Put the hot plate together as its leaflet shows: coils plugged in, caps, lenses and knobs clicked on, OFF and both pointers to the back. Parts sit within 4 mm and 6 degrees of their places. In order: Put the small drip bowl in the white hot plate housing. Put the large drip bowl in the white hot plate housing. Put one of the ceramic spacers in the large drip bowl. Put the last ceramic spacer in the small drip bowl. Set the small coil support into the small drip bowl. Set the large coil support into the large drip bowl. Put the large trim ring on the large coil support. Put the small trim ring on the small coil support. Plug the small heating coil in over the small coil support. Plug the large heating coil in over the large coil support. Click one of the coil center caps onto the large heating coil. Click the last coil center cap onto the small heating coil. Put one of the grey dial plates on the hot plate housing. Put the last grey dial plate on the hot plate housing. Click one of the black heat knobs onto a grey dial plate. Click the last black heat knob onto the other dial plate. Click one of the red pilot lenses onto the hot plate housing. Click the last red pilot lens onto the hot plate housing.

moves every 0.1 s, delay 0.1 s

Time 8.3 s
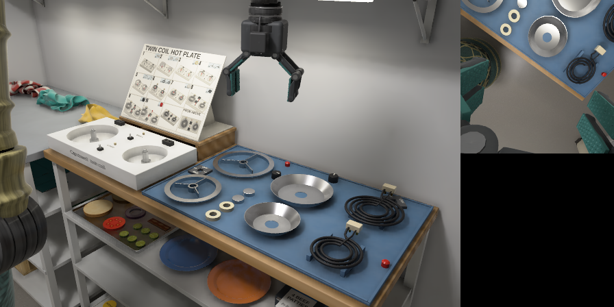C524 R521556449500600499594500466112e405476426

hold
R499498500
R499492500e500493500
R500485500e500485500
R500479500e500480500
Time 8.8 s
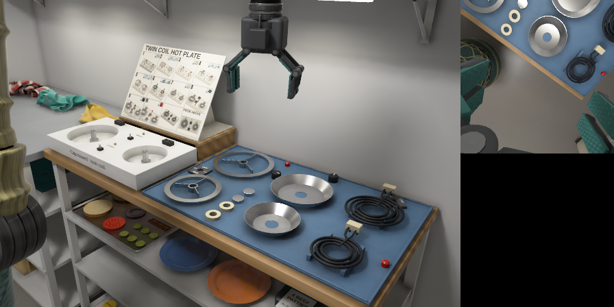C524 R521552449500600499594500466112e404472426

R499475500e500479499
R499476500e499479499
R499479500e500480500
R500481500e500480500
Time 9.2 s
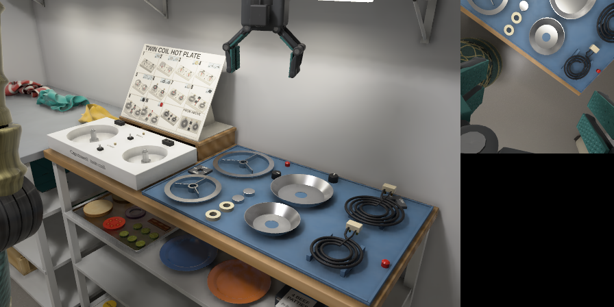C524 R521542449500600499594500466112e404463425

R500480501e500480500
R500480500e500480500
R499480500e500480500
R499480500e500480500
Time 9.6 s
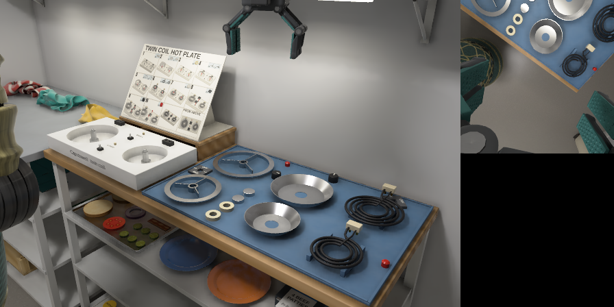C524 R521533449500600499594500466112e404454425

R500480500e500480500
R500480500e500480500
R499482500e500480501
R499489500e501483502
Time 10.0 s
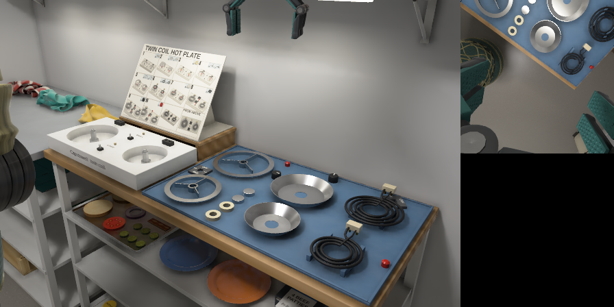C524 R521524449500600499594500466112e404445425

Re501491501
R500499500
hold
hold
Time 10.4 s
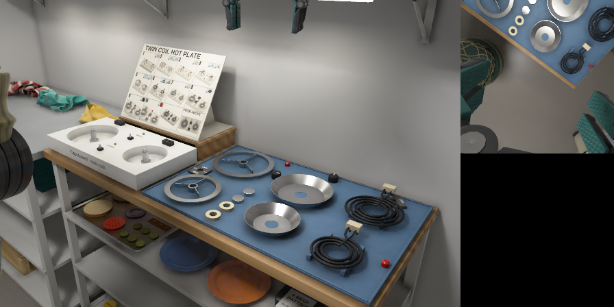C524 R521524449500600499594500466112e405443426

hold
B501500498
B505500489
B513500474
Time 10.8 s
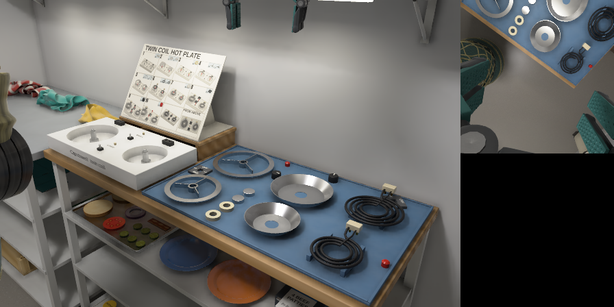C524 R522523447500600499594500465112e405443426

R501500500 B521499458
B527499445
R501500499 B531498439
B532498435
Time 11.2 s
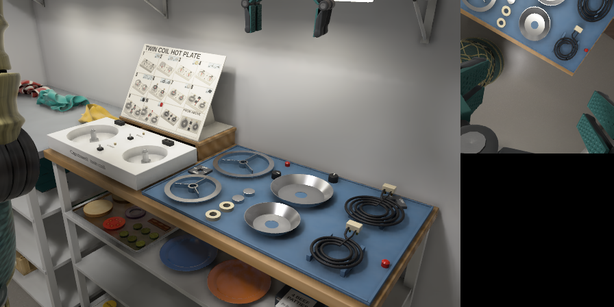C524 R532523429500600499587500451112e413443426

B531498439
B527499448
B521499460
B513500475
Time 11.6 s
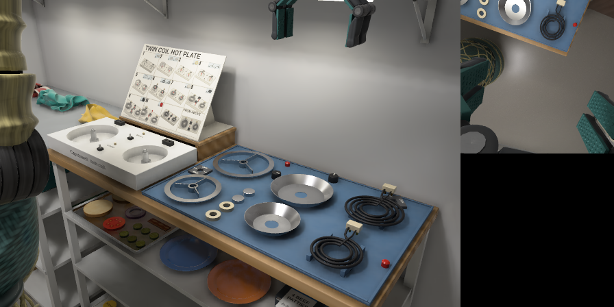C524 R540524409500600499578500437112e422443425

R498499500
R498499502
hold
hold
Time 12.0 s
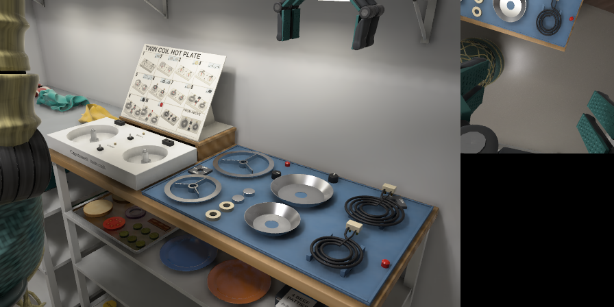C524 R540523408500600499577500436112e423443425

hold
hold
hold
hold
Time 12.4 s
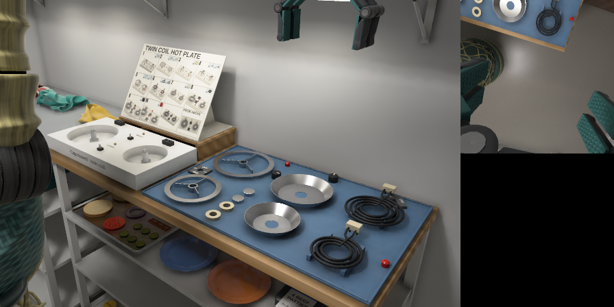C524 R540523408500600499577500436112e423443425

hold
hold
R500501500
R500504501499500501500
R501508502499500502500e505500497
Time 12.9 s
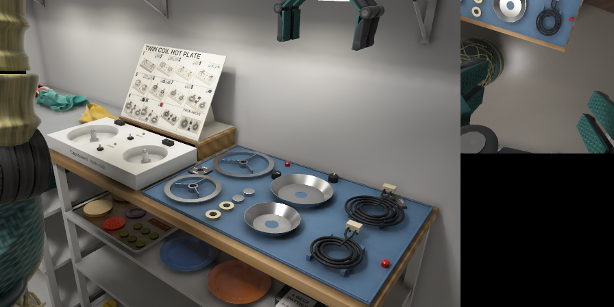C524 R540524408499600499577500436112e423443426

R502513503498500502500e508499492
R502519503498500503500e511499491
R502523505497501504500e515500491
R502527507496501505500e518501489
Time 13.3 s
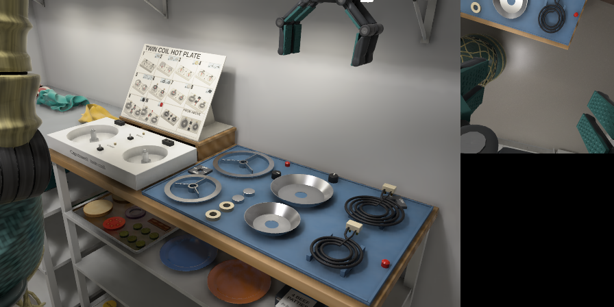C524 R541532409494600495577501436112e428443422

R502531508496500505500e520501487
R502534509496499505500e523502485
R501536511495499504500e525503484
R501538513495499504500e526504482
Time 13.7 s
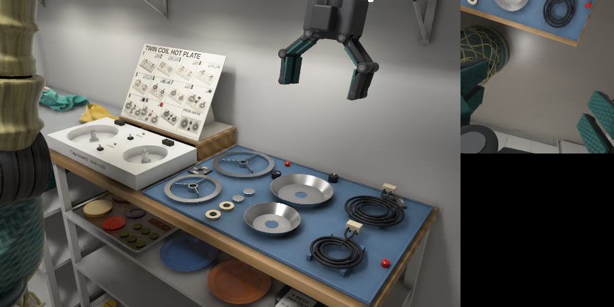C524 R542548413487598488577503436112e438444416

R499539515495498504500e529505480
R499539517496497503500e530506479
R498538518496497502500e530507478
R496537520497498501500e531509477
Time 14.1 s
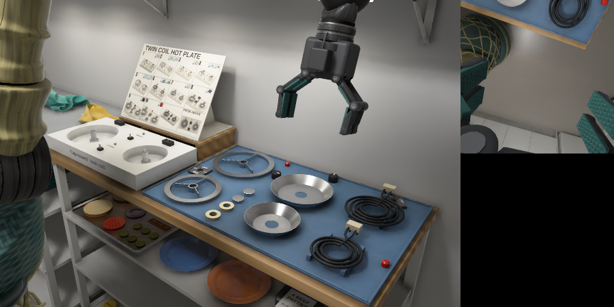C524 R542565420482596480579502439112e452447407

R496536522498498500500e532510476
R496534522498498499500e532512475
R495532523e532514475
R495529524501499498500e531516475
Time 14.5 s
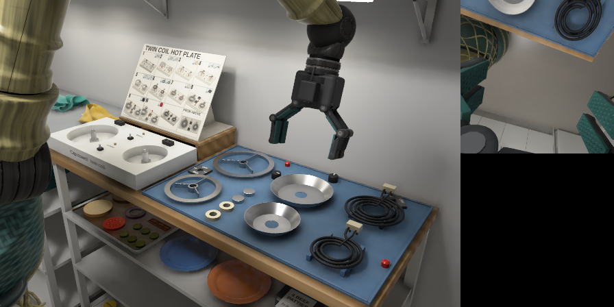C524 R540582432483596476581499441112e466452397

R495526525502499497500e530516474
R494523526502500497500e530518475
R494520526503500497500e528519476
R495518526505500496500e526519476
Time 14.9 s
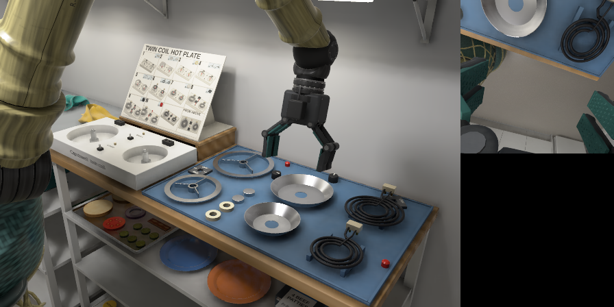C524 R538592442488597478581497441112e479460388

R495515525505501496500e524519476
R494511524505501496500e522519478
R494509525506501496500e520519479
R495506523507502496500e519518480
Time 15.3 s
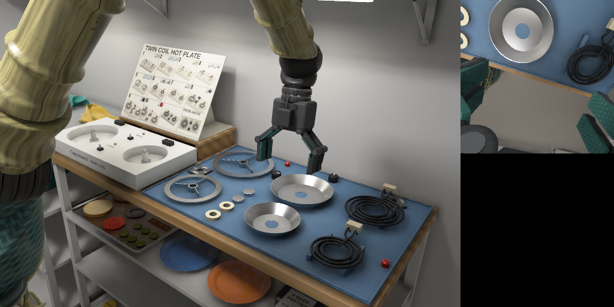C524 R536598453494599486580496440112e489468379

R495505521507502497500e517517482
R495503519506501497500e514516485
R496502517505501498500e512515486
R497500514505502498500e510512488
